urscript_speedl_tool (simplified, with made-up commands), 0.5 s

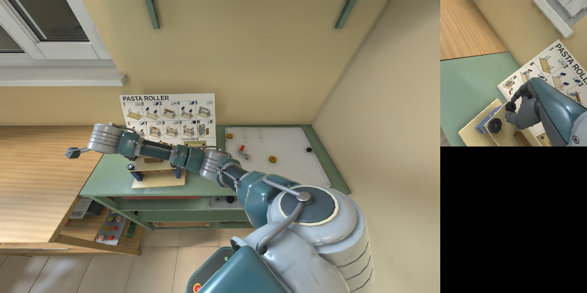R -362 489 362, 2 100 2, -43 -1 90, 13, tips 15 27 124, 15 67 126, 7 43 64, -9 41 57, -22 40 52. Base. Head -39 50. Camera 618, 0 77 64, 100 0 0

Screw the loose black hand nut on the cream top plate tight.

speedl(in_tool([0.000, 0.000, 0.003, 0.00, -0.02, -1.81]), a=5)
rq_move(204)
set_thumb([0.000, -0.005, 0.000])
set_index([0.000, 0.006, 0.002])
set_middle([-0.002, 0.000, 0.018])
set_ring([-0.001, 0.001, 0.013])
set_little([0.002, -0.002, 0.010])
set_base([0.000, 0.000, 0.000])
set_head([0.00, 0.00])
